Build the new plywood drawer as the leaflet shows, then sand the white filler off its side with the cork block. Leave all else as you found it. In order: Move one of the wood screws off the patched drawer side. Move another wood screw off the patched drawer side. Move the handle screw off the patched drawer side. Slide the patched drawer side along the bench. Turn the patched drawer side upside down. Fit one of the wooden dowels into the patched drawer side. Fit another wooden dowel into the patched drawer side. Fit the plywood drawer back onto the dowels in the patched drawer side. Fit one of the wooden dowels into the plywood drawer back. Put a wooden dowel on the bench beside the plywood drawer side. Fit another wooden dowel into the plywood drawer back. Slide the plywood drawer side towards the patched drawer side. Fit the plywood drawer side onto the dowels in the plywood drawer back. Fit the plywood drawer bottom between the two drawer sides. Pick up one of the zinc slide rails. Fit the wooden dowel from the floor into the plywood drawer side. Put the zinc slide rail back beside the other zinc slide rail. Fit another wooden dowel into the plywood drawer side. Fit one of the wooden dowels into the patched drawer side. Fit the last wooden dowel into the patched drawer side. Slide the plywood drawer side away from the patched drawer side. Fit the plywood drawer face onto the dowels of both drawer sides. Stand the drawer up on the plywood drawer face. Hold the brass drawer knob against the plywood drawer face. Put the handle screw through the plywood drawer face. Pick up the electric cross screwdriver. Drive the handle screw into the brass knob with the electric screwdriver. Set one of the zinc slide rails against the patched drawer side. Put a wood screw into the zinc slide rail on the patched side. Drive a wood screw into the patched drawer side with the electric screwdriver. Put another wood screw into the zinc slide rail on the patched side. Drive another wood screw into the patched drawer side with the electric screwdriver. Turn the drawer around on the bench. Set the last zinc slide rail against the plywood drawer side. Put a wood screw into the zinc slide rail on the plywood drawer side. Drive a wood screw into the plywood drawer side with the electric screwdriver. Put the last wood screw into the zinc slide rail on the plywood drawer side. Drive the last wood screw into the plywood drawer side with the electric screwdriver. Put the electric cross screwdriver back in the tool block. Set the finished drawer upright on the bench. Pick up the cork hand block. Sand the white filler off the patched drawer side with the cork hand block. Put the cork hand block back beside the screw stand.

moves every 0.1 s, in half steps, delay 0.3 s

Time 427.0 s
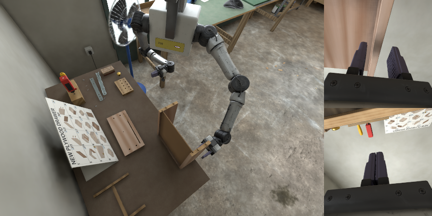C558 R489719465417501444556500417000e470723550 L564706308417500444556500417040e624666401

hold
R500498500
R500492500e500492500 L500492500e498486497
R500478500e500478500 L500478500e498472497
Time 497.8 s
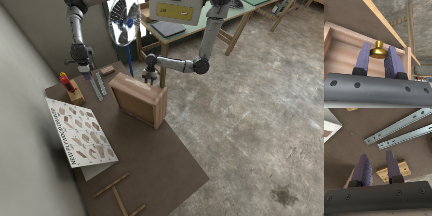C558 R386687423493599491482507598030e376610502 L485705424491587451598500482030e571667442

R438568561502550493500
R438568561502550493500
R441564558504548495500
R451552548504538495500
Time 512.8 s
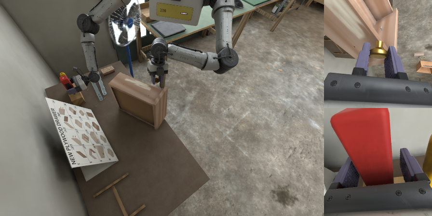C558 R354693403418500443443500582075e389634486 L499651387496597476595511531030e582620397

R500500500
hold
R500500500500500500460
R500500500500500500460
R500500500500500500460
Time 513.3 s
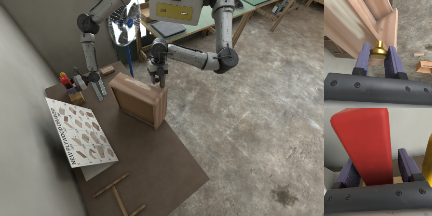C558 R354693403418500443443500582065e389634486 L500651387496597477595511531030e582620397

R500500500500500500460
R500500500500500500490
R500500500500500500490
R500500500500500500490
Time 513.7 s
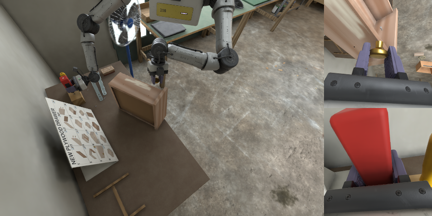C558 R354693403418500443443500582042e389634486 L500651387496597476594511531030e582620397

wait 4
R500486500
R500470500
R498450501
R498438501
R500432500499500498500
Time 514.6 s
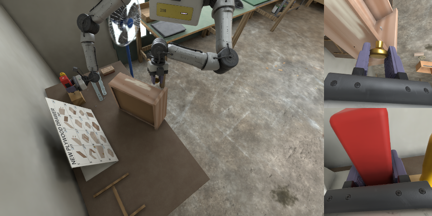C558 R354693403418500443443500582042e388634487 L500651387496597476594511531030e582620397

R507436502496500495500
R524448512488498484500
R543460521479496468500
R561472532470494455500
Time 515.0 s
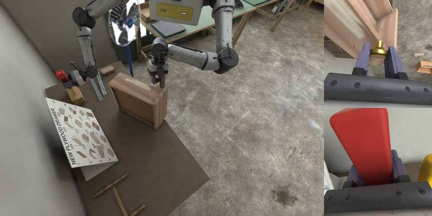C558 R354680404417500443443501582042e383626491 L500651387496597477595511531030e582620397

R573480538464494447500
R580482541460494445500
R582482541459494444500e486464532
R582482541459492441500
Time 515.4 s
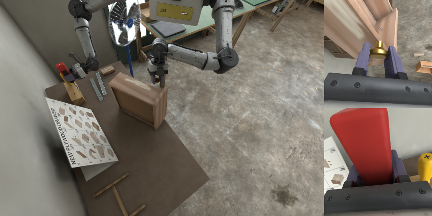C558 R363671408420510441444524579042e379618498 L500651387496597477594511531030e582620397

R581482540459492441500
R583482538459494441500
R584482540460494442500
R584480540460492442500
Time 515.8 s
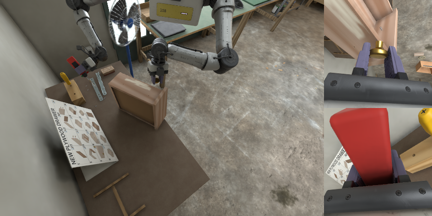C558 R380667417430523432460567563042e376611506 L500651387496597477595511531030e582620397

R581480540460492445500
R566484533466494453500
R551488522477496465500
R547492503489498481500
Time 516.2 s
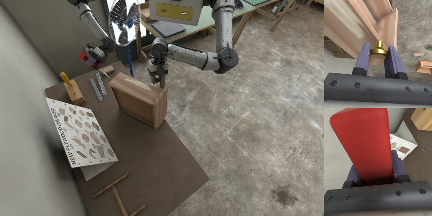C558 R398663426445528421493592538042e375606511 L500651387496597477594511531030e582620397

R553494488495498494500
R574492476
R592488470e530590456
R601486465e545602442
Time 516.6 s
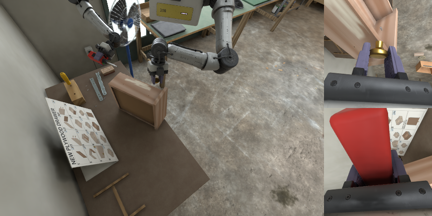C558 R411660431455527415517596521042e375607513 L499651387496597477594511531030e582620397

R603486464e554604438
R603486464e564602435
R601488465e572596432
R598492465e578586430
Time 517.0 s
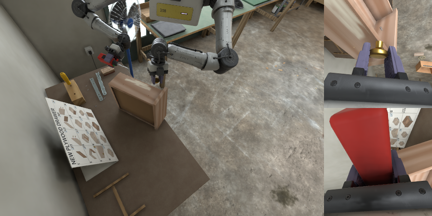C558 R429658425455526415517596521042e381625505 L500651387496597477594511531030e582620397

R594498466e580574434
R584510468e577560446
R575528470e571550458
R560546471e560540471
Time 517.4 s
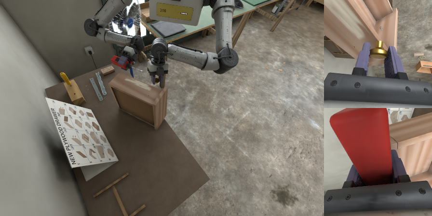C558 R450656417455526415517596521042e396645490 L500651387496597477595511531030e582620397

R550560471e551532482
R538578474e543526491
R529592476e539524496
R524598475e537522500
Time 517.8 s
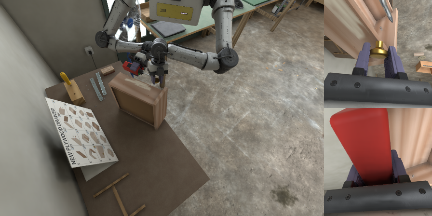C558 R467661411455526415517596520042e412657481 L500651387496597477595511531030e582620397

R521600475e540520498
R517592473e537518493
R506576468e529512489
R489544458e514502482
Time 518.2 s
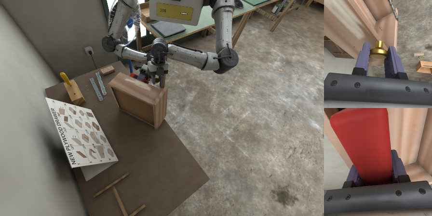C558 R474680405455526414517597520042e421662479 L500651387496597477595511531030e582620397

R475516449e499492478
R470502445e494488475
R469498448e492486476
R476498458e495488479
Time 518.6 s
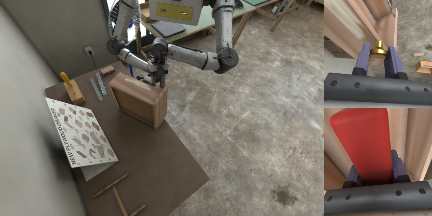C558 R476696398455526414517596520042e427665477 L500651387496597477595511531030e582620397

R482498469 L498502504499500498500
R490498483 L487512522486500495500
L474522542474500492500
L466526555467500489500e444490499
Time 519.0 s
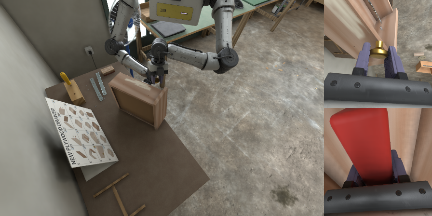C558 R470696387455526414517596520042e426662472 L499651387496597476594511531030e582620397

L469524552469500488500e438464491
L482512530480500493500e458470494
L494504509
hold
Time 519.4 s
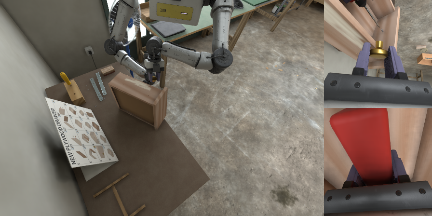C558 R468696385455526414517596520042e426661471 L495655395501592462595511529030e574620398

hold
R506500498501500502500
R511502495
R512502493
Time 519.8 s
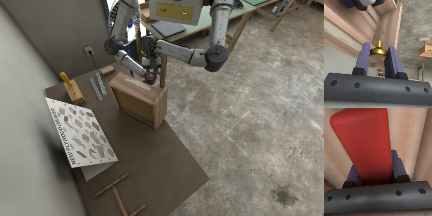C558 R469696385456526414517596520042e426661471 L493657399504588453595510528030e569617397

R509500496
R505498496
R505498496
R505498496
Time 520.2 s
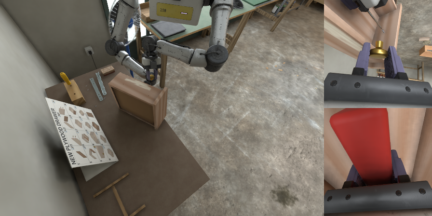C558 R470696384455526414517596521042e428662470 L493657399504588453595510528030e569617397

hold
R500498500
hold
hold
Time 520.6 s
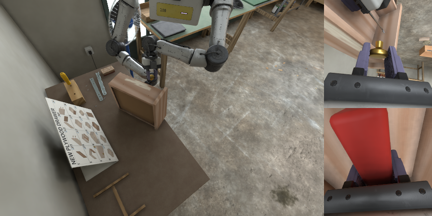C558 R472696383455526414517596521042e429662469 L493657399504588453595510528030e569617397

R500496500
hold
R500496500
R502496499
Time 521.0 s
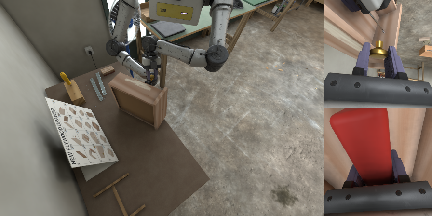C558 R472696383455526414517596521042e429662469 L493657399504588454595510528030e569617397

hold
hold
hold
L516498491507500512500
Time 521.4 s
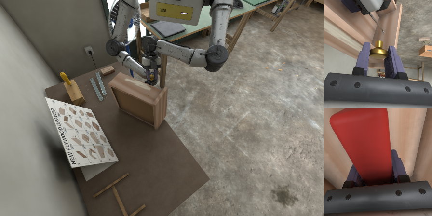C558 R472696383455526414517596521042e429662469 L493657399504588454595510528030e569617397

L536494478515502527500
L561490468522504541500
L575488460527504554500e667516518
L581486458531504559500e683514537
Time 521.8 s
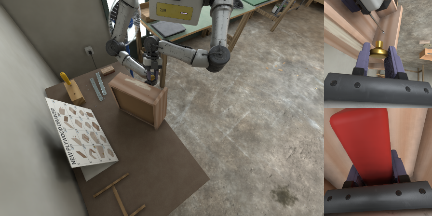C558 R471695383455526414517596521042e429662469 L494657397499590456595515528030e572617397

L582482457532504561500e672510555
L581480458531504562500
R500500500 L581478455529504560500
L581478455531504559500
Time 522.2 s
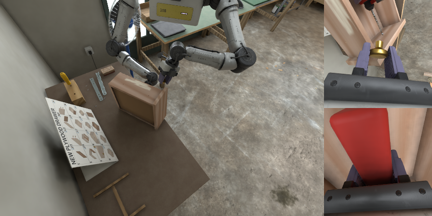C558 R472696383455526414517596521042e428662469 L510654389462589476584544532030e604620401

L574482456530504558500e580516568
L536518461528502559500e527562560
L491562472526502555500e473598545
L465590476520502540500e444596529
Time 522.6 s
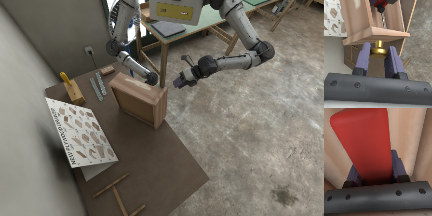C558 R472696383455526414517596521042e429662469 L526650381430571494563565541030e633621415

L462596476512502523500e433576514
L465596476
L467598475501500502500
L467598475500500500500
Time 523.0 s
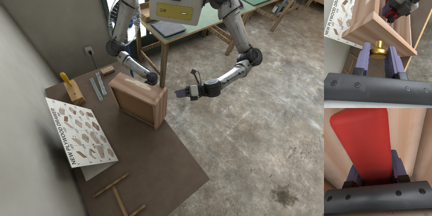C558 R472696383455526415517596521042e429662469 L527662373408539506536576554030e632637425

L468594476
L475578479
L481558484
L491532492
